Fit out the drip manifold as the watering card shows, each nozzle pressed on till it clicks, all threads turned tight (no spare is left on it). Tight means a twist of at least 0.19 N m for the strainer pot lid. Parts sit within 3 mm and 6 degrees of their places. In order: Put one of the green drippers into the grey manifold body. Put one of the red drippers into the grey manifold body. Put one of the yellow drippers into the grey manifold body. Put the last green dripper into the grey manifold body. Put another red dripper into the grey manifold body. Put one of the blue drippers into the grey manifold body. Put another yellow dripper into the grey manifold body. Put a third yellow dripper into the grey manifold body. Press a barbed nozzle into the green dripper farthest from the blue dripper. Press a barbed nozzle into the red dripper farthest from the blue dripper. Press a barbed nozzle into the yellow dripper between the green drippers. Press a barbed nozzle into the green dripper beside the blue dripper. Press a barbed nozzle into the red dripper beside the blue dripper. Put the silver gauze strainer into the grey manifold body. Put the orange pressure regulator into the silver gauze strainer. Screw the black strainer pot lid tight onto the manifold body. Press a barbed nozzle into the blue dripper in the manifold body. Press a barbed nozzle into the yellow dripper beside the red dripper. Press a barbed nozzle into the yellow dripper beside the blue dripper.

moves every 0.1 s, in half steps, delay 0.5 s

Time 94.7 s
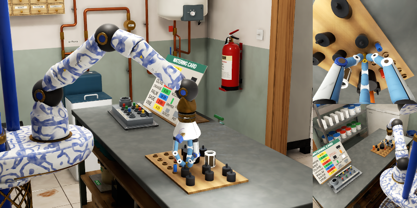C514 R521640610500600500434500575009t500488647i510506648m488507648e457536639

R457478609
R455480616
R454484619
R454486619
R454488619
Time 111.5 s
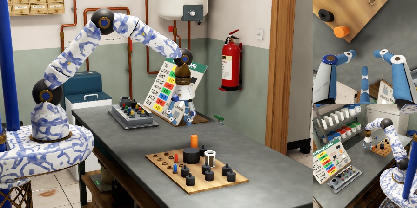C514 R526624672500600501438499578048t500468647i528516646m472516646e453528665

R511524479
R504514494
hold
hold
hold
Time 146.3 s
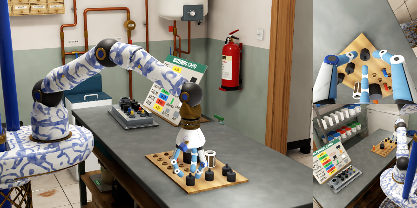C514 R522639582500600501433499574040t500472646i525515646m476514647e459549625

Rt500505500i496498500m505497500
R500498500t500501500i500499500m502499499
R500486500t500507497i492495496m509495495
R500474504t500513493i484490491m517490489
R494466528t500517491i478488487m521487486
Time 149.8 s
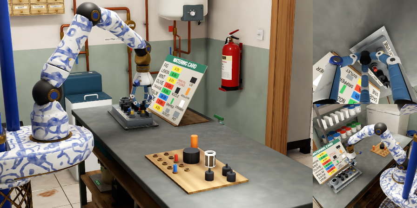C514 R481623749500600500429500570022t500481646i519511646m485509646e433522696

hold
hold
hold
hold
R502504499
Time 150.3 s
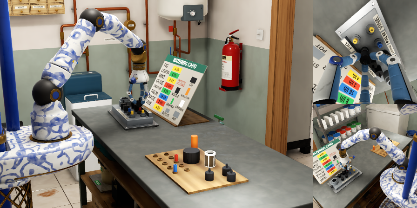C514 R477624763500600500428500570022t500481646i518511646m485509646e434527704

R504508500
R504510500
R503514501
R500518500
R500520500
R499518498
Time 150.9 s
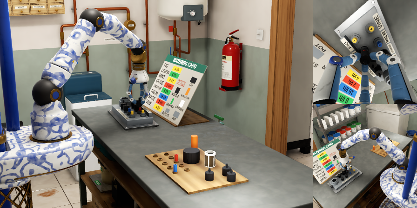C514 R477625763500600500428500570022t500481646i518511646m485509646e434527704

R499514498
R500514500
R500518500
R500522500
R499524498
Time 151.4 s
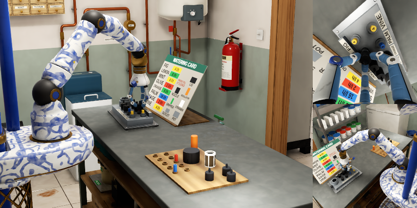C514 R478629764500600500428500570022t500481646i518511646m485509646e435529705

Ri481488490m520488488
hold
R499504498
R499496498
R499496498
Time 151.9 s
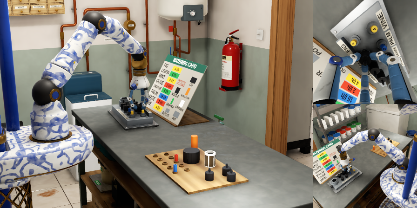C514 R478631764500600501428500570022t500481645i518511645m485508645e436530706

hold
hold
Rt500508497i490493495m511494495
R499500498t500501500i499500500m501500500
Rt500499500i501500500m499500500
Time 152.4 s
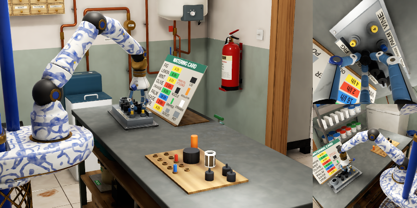C514 R478632764500600501428500570022t500481645i518511645m485509646e436530706

Rt500499500i501501500m499500500
R500500500t500498499i502501499m499500499
R500498500t500497499m498501499
R502488499t500490500i508504500m490506499
R503472497t500487501i511505501m485509500
R509456479i509504501m489507501e487480484
R518450459
R532456427
R546468398
R553480383
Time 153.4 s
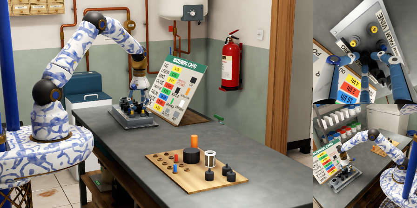C514 R478630763500600500428500570037t500473646i524515645m478513646e435529705

R556488379
R557494377
R557498377
R555500378
R555502378
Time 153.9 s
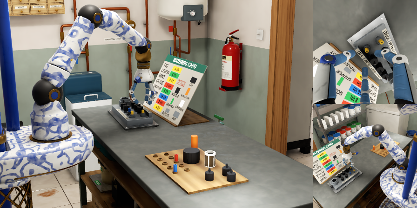C514 R486620746500600501428500570054t500465646i530518646m469518647e434521692

R555502378
R557504377
R557506377
R557508377e530514467
R555508378
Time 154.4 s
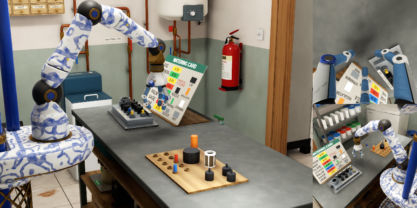C514 R500619713500600501428499570054t500465646i530518646m469518647e437518679

R554510380
R555510378
R555512378
R555514378
R556514379
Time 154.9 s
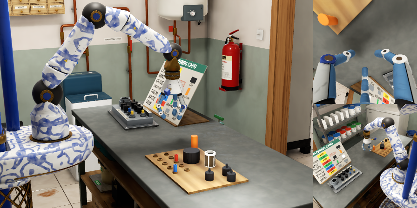C514 R515620680499600501428499570054t500465646i530518646m469518647e445521668

R556516379
R553518387499500496500
R544520403
R535522424
R523522450
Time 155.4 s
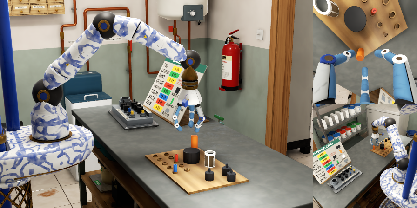C514 R530623648499600501428499570054t500465646i530518646m469518647e457532655

R513520473
R505512490
hold
hold
hold
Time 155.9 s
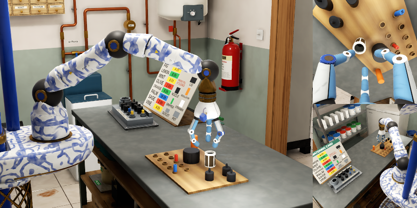C514 R541628623500600500428499570054t500465646i530518646m469518647e465545644

R500508500t500504500i497498500m504497500
R502516499
R502518499t500504500i497498500m504497500
R500516500t500504500i497498500m504497500
Rt500504500i497498500m504498500
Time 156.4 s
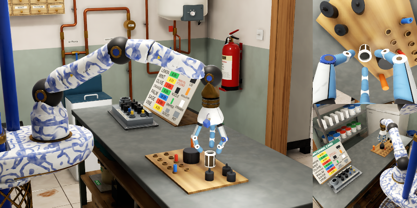C514 R542631620500600500428500570054t500465646i530518646m469518647e467548642

R500502500t500504500i497498500m505498500
Rt500504500i497498500m505498500
Rt500504500i497498500m504498500
Rt500504501i497498501m504497500
R500498500t500499501i496498501m500499500
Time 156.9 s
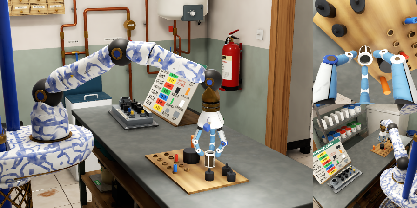C514 R542634619500600500428500570042t500471646i526515646m475514647e467550642

R500488500t500502499i497498499m504497498
R499472503t500506497i493496496m508495496
R495452509t500510496i490494495m512494495
R490438519
R478434547t500508497i491495496
R464438578e461432548
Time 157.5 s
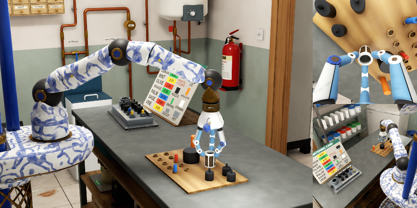C514 R542634619500600500428500570035t500474647i523513647m479512647e467550642

R453450600e453428557
R446460609e449432556
R446472614
R444478616
R444482616
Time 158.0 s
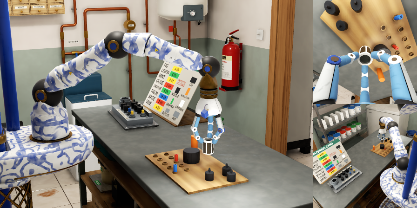C514 R539620627501600500428501570032t500476646i522512646m480511646e461538648

R443484617
R443488617501500504500
R443490619
R445492618
R444494616
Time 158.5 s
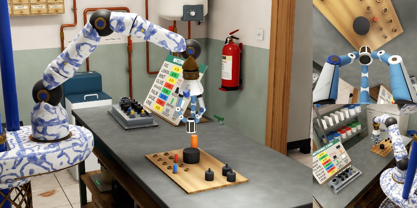C514 R525612656501600500428501570032t500476646i522513646m480511646e446522662

R444494616
R444494616
R444498616
R444498616
R444498616
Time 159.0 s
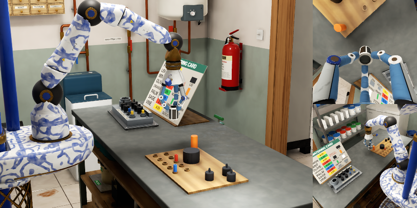C514 R511609687500600500428500570032t500476646i522513646m480511646e436516671

R444498616
R444500616
R446502614i491494496m510495496
R446502615
R444504616
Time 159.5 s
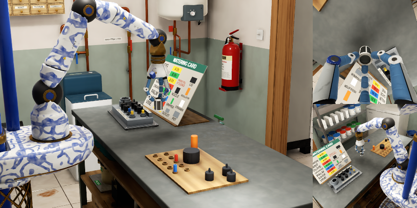C514 R498608715500600500428500570032t500476646i522513646m480511646e431515678

R444504616e495526564
R443504617
R443506617
R446508614500498500500
R447510611
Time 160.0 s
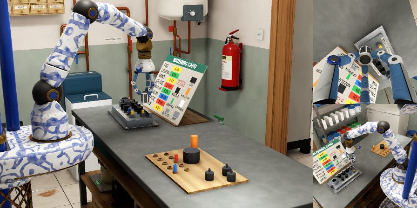C514 R482608749500600500428500570032t500476646i522512646m480511646e431520693

R449512606
R458514590
R466514571
R478516547
R489516526
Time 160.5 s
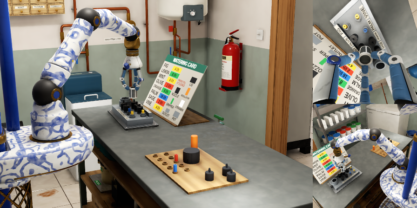C514 R467610780500600499428501569032t500476646i522512646m480511646e429531713

R495510510
hold
R500500500
hold
hold
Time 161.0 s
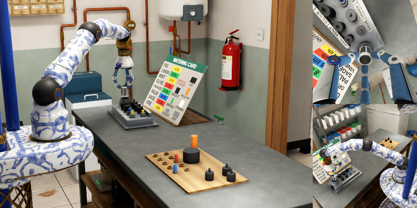C514 R458614799500600499428501569032t500476646i522512646m480511646e428543725

hold
R504500500
R508502499
R506504500
R502504499
R500508500
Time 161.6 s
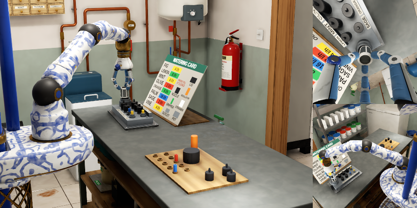C514 R458615800500600500428500569032t500476646i522512646m480511646e428543725

R500514500
R502522499
R502528499
R500530500
R499528498
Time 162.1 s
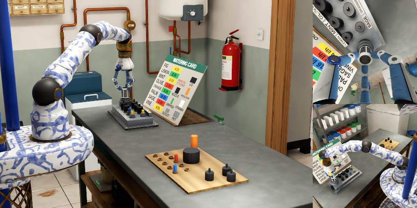C514 R459616800500600500428500569032t500476646i522512646m480511646e428544725

R499522498
R500514500
R500508500
hold
hold
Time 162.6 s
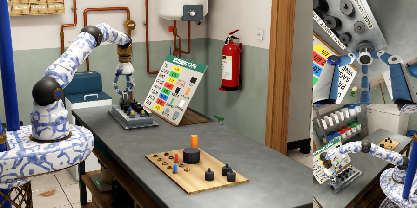C514 R459623800500600500428500569032t500476646i522512646m480511646e429546726

hold
R500500500t500504498i496497498m505497498
R500502500t500499500i499500500m501500500
Ri501500500m499500500
Rt500499500i501501500m498501500
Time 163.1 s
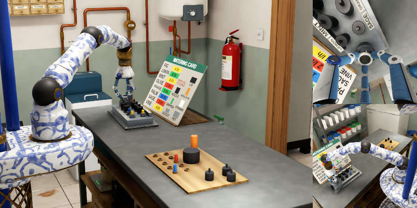C514 R459626800500600500428500569032t500476646i522512646m480511646e429546726

Rt500498500i502501500m498501500
Rt500497500i502501500m498502500
Rt500495500i504503500m494503500
R500498500i503502500m495503500
R501486497t500497500
R503476492m498501500
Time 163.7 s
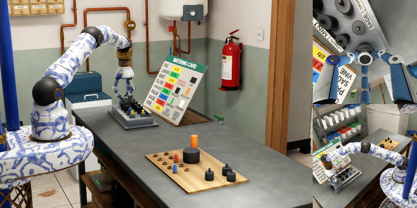C514 R459626800500600500428500569036t500474646i524513646m478512647e429546726

R516474470
R529478443
R544484414
R554490397
R559494387
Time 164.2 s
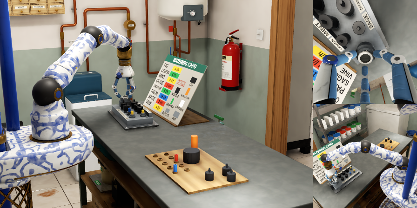C514 R459623799500600500428500569047t500469646i528516646m473516647e429545726

R561494382
R561496382
R563498381
R563500381
R563500381500502500500
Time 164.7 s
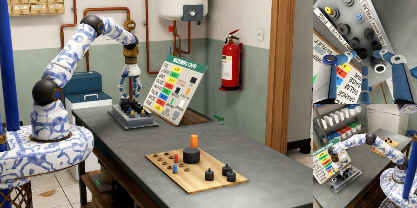C514 R471620777500600501428500569047t500468646i528516646m472516647e433531710

R561500382e506482450
R562500384498500501500e507488457
R561502382
R563504381
R561504382
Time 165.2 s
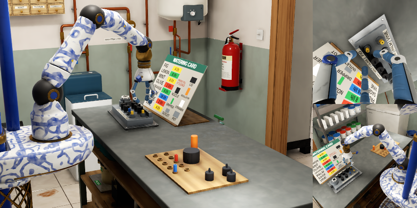C514 R487620745500600501428500569047t500468646i528516646m472516647e436522692

R562504384
R563506381
R563506381
R562506384
R561508382499500498500
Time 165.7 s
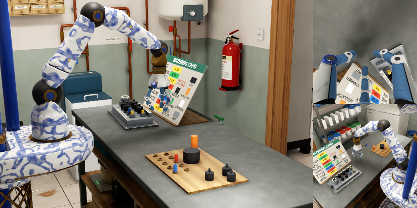C514 R503621714500600501428499569047t500468646i528516646m472516647e440520680

R560512384
R557512392
R548514408
R539516425
R525518449
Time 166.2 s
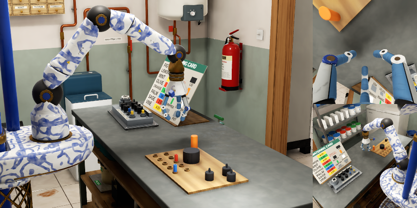C514 R520622682499600500428499569047t500468646i528516646m472516647e448524668

R513518473
R505510490
R501504497
hold
hold
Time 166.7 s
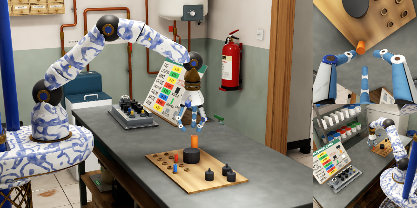C514 R531626660499600500428499569047t500468646i528516646m472516647e457532659

R502510499t500505500i496498500m505498500
R501520497
R501522497m504497500
R500516500t500505500i496498500m504497500
R500510500i496498500m504497500
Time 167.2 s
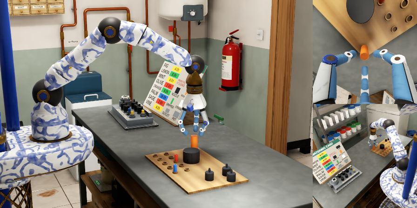C514 R532628659500600500428500569047t500468646i528516646m472516647e457532659

Rt500505500i496498500m505498500
Rt500505500i496498500m505497500
Rt500505500i496498500m505497500
Rt500505500i496498500m505497500
R500496500t500505500i496498500m505497500
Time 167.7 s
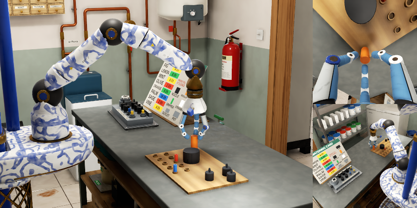C514 R532632658500600500428500569034t500476646i522513646m479512647e459534658

R500486500t500501500i499499500m502499499
R498474505t500504498i495497497m506496496
R486464525t500507496i490494495m510494494
R473458551t500509495i489494494m512493493
R459460581m511493494
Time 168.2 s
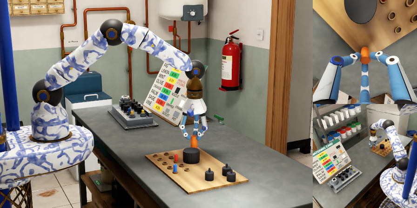C514 R532632658500600500428500569023t500481647i518511647m484510648e459534658

R447466600e456462547
R439472614t500508497
R438474616m511494495
R438478616
R436480617
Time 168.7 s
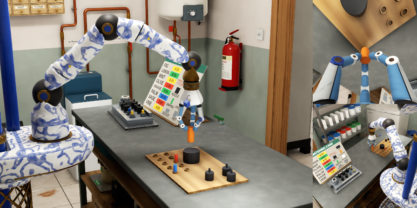C514 R527623668500600500428500569021t500482646i517510646m485509646e453528663

R435480620
R435482620
R439482618
R437484619
R437486619501500502500
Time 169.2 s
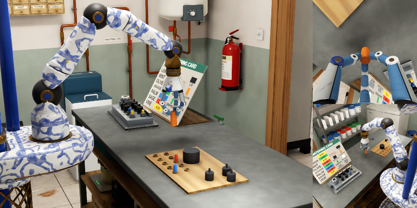C514 R511617699501600500428501569021t500482646i517510646m485509646e441520674

R437486619
R436486617t500505497i493497497m507496496
R436486617
R435488620
R437490619t500506498
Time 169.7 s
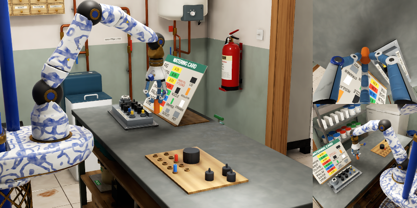C514 R496613728501600500428501570021t500482646i517510646m485509646e435518683

R438492621
R437492619t500507497i492495496m509495496
R436494617t500508497i490494496m510494496
R440496611i490494495m511494495
R450500597
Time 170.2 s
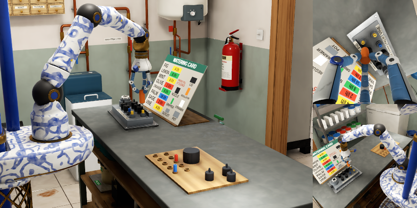C514 R479609759500600500428501570021t500482646i517510646m484509646e433522696

R459506576
R474512549
R485514527
R494510513t500505498i493496497m507496497
hold
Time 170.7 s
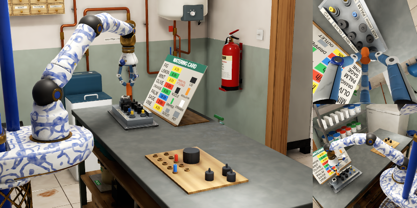C514 R462608793500600499428500570021t500482646i517510646m485509646e430537718

hold
hold
hold
R506500498
R509502496
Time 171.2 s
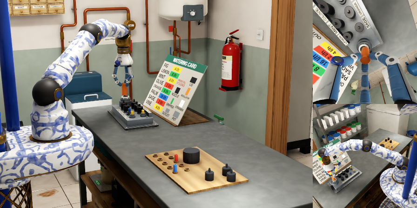C514 R458611800500600500428500570021t500482646i517510646m484509646e428543724

R507504497
R502506499
R500510500
R500514500
R500520500
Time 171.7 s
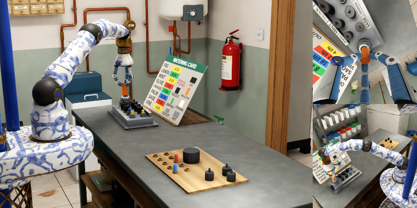C514 R459611800500600500428500570021t500482646i517510646m484509647e429543724

R500528500
R499536498
R499540498
R500532500
R500520500e496502506
